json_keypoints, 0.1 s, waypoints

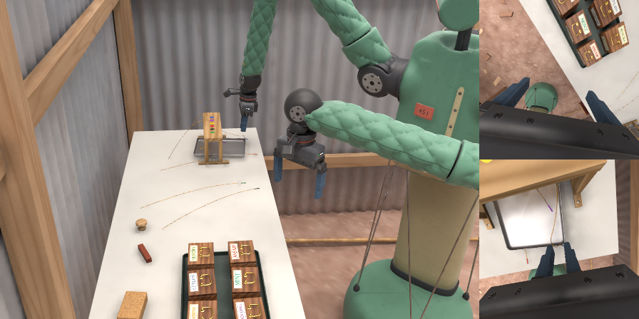R 258 -728 874, 9 -9 -99, -71 -70 0, 20. L 781 -114 1093, 0 0 -100, 0 -100 0, 110. Camera 1665 442 1740, -67 -56 -49, -65 76 0
{"right": {"points": [246.4, -716.9, 992.7, 271.8, -713.5, 873.8, 243.4, -741.7, 873.6]}, "left": {"points": [781.3, -114.5, 1212.8, 781.2, -179.3, 1092.7, 781.3, -49.3, 1092.9]}}

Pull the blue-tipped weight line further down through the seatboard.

{"right": {"points": [238.8, -712.6, 1004.6, 277.3, -722.5, 889.6, 248.9, -750.7, 889.5]}, "left": {"points": [781.7, -114.3, 1212.5, 781.6, -179.1, 1092.5, 781.7, -49.1, 1092.6]}}
